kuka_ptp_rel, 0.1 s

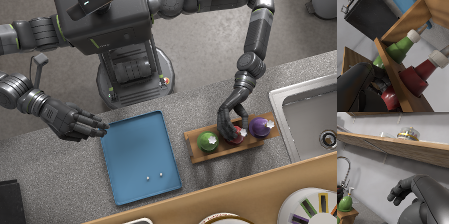R joints 169 55 -127 122 95 -12 56, 434 -64 1240, 35 67 -66, 64 34 69, 39, tips 16 20 124, 23 74 125, 6 74 126, -10 40 66, -21 39 60. L joints 73 86 -55 118 132 -10 -134, 548 305 1110, 100 -1 9, 1 100 6, 30, tips 15 -27 124, 21 -74 125, 4 -70 126, -12 -60 124, -27 -60 109. Torso joints 199. Base. Camera 563 91 1913, -17 4 -99, 26 97 -1

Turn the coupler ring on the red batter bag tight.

L: PTP_REL {A1 0.04, A2 0.11, A3 0.03, A4 -0.06, A5 -0.25, A6 -0.37, A7 -0.09}
L: GRIP(20.3)
L: SET_thumb({thumb_x -1.0, thumb_y 21.0, thumb_z 6.0})
L: SET_index({index_x 0.0, index_y -9.0, index_z 2.0})
L: SET_middle({middle_x 0.0, middle_y -6.0, middle_z 2.0})
L: SET_ring({ring_x 0.0, ring_y -2.0, ring_z 1.0})
